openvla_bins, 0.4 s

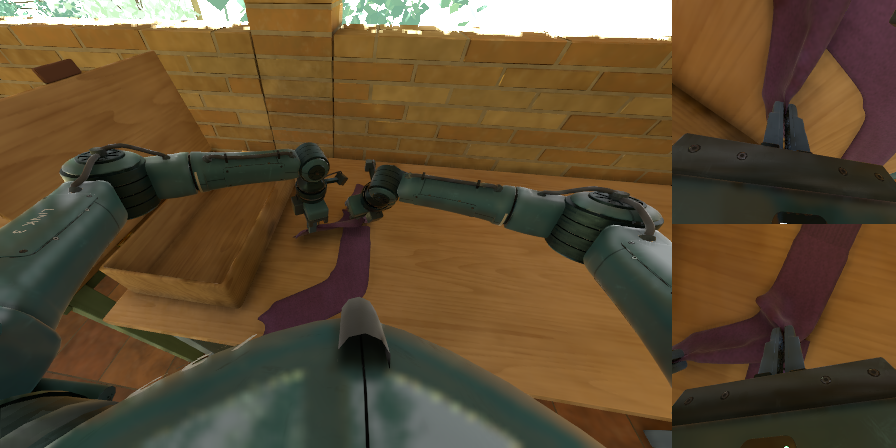R 69 -28 647, -16 24 96, 94 -27 22, 4. L -67 7 610, -8 62 78, 38 74 -55, 4. Base. Head 5 48. Camera 519, 0 -67 -74

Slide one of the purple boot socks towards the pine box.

121 163 96 117 131 126 13 121 164 96 125 129 127 14 128 128 128 128 128
